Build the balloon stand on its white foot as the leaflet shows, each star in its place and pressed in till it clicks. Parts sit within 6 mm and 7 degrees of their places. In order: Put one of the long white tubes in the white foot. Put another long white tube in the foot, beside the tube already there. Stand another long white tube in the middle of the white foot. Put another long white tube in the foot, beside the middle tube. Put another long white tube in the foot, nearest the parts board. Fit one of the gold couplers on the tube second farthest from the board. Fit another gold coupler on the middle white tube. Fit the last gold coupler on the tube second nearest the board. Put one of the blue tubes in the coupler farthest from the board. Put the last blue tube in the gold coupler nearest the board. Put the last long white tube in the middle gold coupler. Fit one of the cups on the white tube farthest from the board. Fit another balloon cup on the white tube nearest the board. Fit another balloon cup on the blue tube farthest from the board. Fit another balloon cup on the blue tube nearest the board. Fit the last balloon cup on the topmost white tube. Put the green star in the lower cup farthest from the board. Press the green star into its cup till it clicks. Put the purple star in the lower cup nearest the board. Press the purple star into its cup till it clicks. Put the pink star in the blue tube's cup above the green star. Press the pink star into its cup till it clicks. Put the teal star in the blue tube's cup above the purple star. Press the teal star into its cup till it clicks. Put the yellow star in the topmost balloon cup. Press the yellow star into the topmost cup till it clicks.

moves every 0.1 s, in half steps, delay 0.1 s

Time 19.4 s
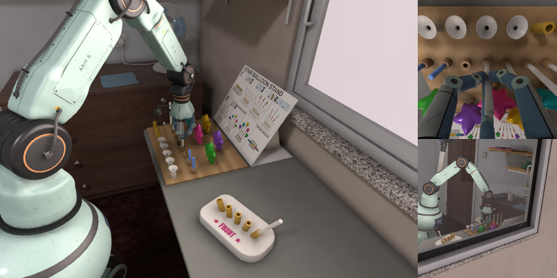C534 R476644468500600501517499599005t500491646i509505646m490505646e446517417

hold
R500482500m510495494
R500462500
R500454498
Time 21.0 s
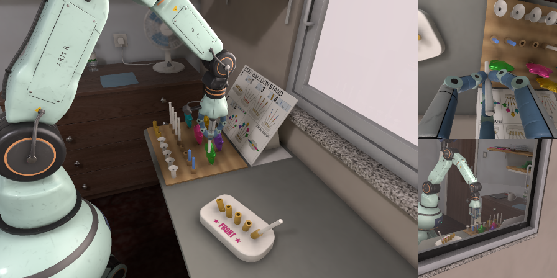C534 R505619426494599509501491600005t500491646i509505646m490505646e450501388

R552494406504490503500
R550496404503490505500
R548498404503488505500
R546500403504488503500
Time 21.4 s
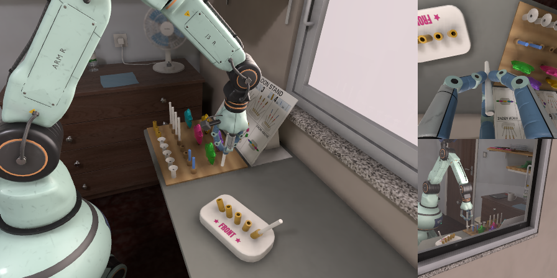C534 R515618408491599512494488599005t500491646i509505646m490505646e455501383

R544502403504490503500
R544504401506490503500
R541510399504490503500
R536514400502492500500
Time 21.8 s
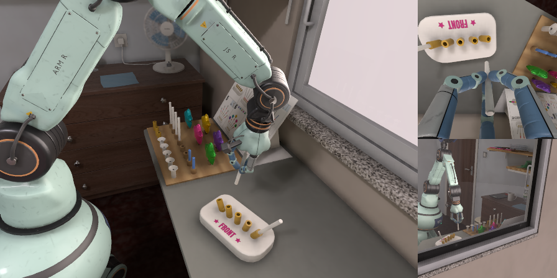C534 R526619384487598515486483597005t500491646i509505646m490505646e464505372

R534516404502492500500
R526518417502494502500i490493494m510496495
R519522434502496502500
R510524457
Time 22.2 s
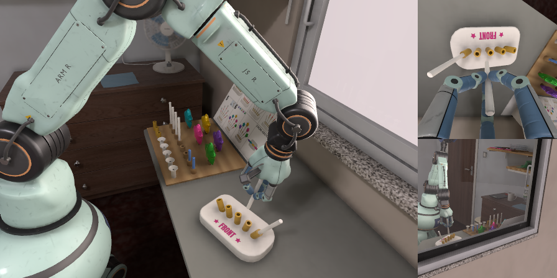C534 R531622367485597517482481596005t500491646i510505646m490505646e470509366

R503524476
R501514492
R500504498
hold
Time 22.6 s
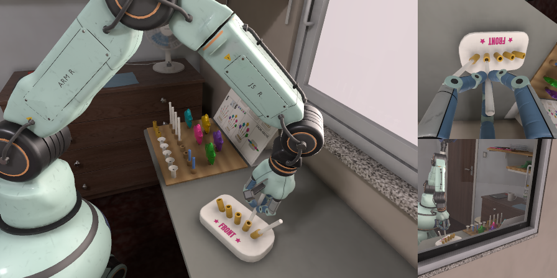C534 R532626363485597517481480596005t500491646i510505646m490506646e474512363

hold
R500506500502498500500
R500512500504498503500
R500514500504498503500
R500512500504500501500
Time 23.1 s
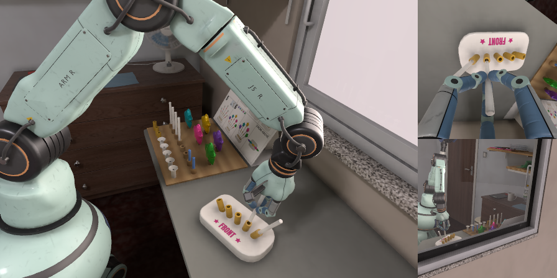C534 R532627363484597518480479596005t500491646i510505646m490506646e475513362

R498510500
R498508502
R500508502
R500510502
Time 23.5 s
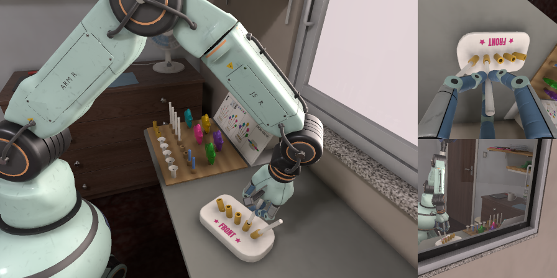C534 R532629363484597519481478595005t500491646i510505646m490506646e476514362

R498510502
R498508502
hold
R500502500
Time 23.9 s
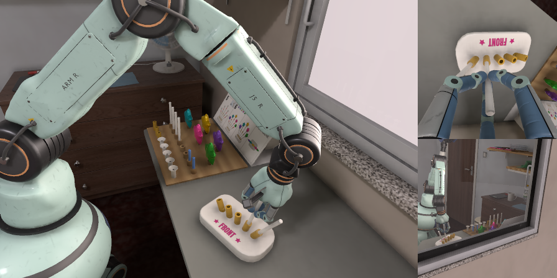C534 R532631363484597519480478595005t500491646i510505646m490506646e476515362

hold
hold
R498508502
R497516504
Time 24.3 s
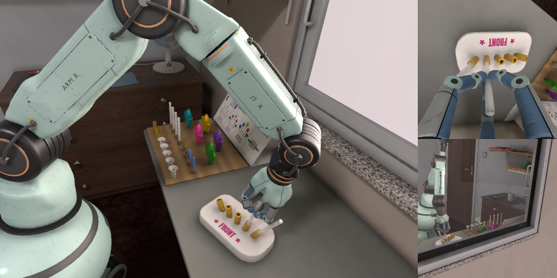C534 R532632363484597519480478595005t500491646i510505646m490506646e477515362

R497518504
R498518502
R498516502
R497514504t500506497i492495495m507496496
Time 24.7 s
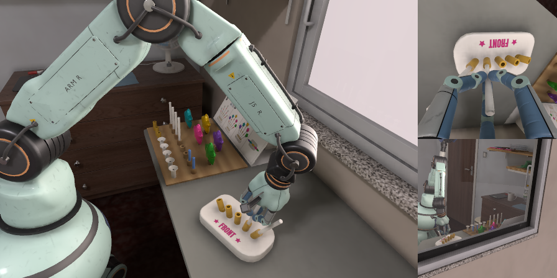C534 R531636364484597519481478596005t500491646i510505646m490506646e478516362

R498510502t500502499i497498499m502499499
Rt500499500i501501500m499501500
R500502500t500497500i503502500m497502500
Rt500495500i504502500m496503500
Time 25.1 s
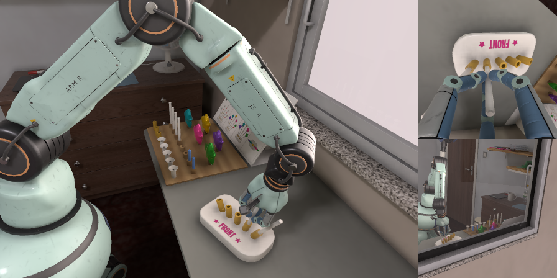C534 R531637364484597519481478595008t500489646i511506647m489506646e479517362

Rt500490500i508505500m492505500
Rt500492500i506504500m495503500
hold
Ri501501500
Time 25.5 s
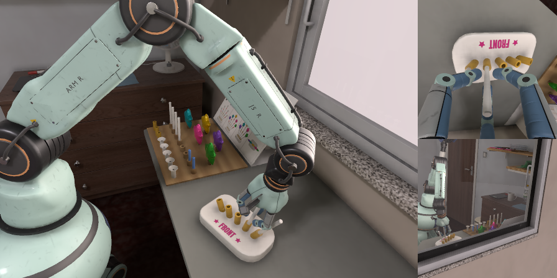C534 R531637364484597519481478595025t500480646i518510646m482510646e479517362

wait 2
R503480496
R507458493
R510440487
R512432486
